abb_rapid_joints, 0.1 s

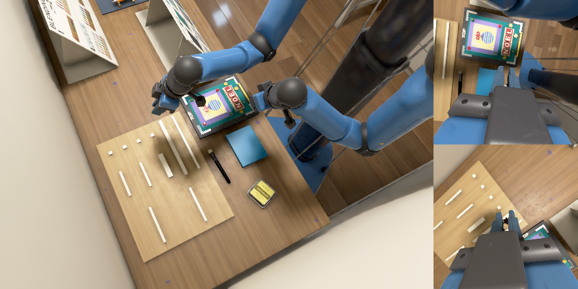R joints -14 15 104 -17 -99 36, 580 -161 147, 39 -20 -90, -47 -88 0, 15. L joints -36 -7 135 24 -110 -42, 297 -44 171, 0 -47 -88, -100 0 0, 12. Torso joints 721. Base. Camera 686 328 1022, -23 -32 -92, -89 45 6
T_ROB_R: MoveAbsJ [-13.6,15.2,104.2,-17.0,-99.1,35.8], vmax, fine, tool0;
T_ROB_R: g_MoveTo 14.8;
T_ROB_L: MoveAbsJ [-35.8,-6.7,135.2,23.6,-109.6,-42.2], vmax, fine, tool0;
T_ROB_L: g_MoveTo 12.0;
Set_torso [720.7];
Set_base [0.0,0.0,0.0];

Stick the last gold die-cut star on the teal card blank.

T_ROB_R: MoveAbsJ [-15.2,6.7,113.2,-15.8,-99.0,33.0], vmax, fine, tool0;
T_ROB_R: g_MoveTo 9.8;
T_ROB_L: MoveAbsJ [-35.9,-6.6,135.2,23.5,-109.6,-42.1], vmax, fine, tool0;
Set_base [-0.2,0.1,0.0];
